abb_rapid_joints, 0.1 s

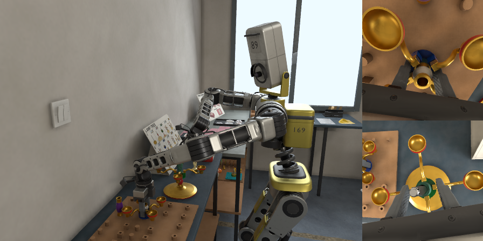R joints 97 7 -108 101 -118 70 -89, 458 54 174, 49 10 -87, 21 -98 1, 50. L joints 78 37 -106 58 95 -65 21, 545 308 29, 0 0 -100, -1 -100 0, 39. Torso joints 420. Base. Camera 126 1268 674, 25 -94 -24, -97 -25 -1
T_ROB_R: MoveAbsJ [96.8,7.3,-107.9,101.1,-118.0,69.9,-89.5], vmax, fine, tool0;
T_ROB_R: g_MoveTo 49.6;
T_ROB_L: MoveAbsJ [78.3,37.0,-106.2,58.0,94.5,-65.3,20.8], vmax, fine, tool0;
T_ROB_L: g_MoveTo 39.1;
Set_torso [419.6];
Set_base [0.0,0.0,0.0];

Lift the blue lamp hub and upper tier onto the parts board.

T_ROB_R: MoveAbsJ [96.8,7.3,-108.0,101.0,-118.0,69.8,-89.5], vmax, fine, tool0;
T_ROB_R: g_MoveTo 9.6;
T_ROB_L: MoveAbsJ [78.2,36.9,-106.1,57.8,94.5,-65.3,20.7], vmax, fine, tool0;
T_ROB_L: g_MoveTo 60.1;
Set_base [-0.2,0.0,0.0];
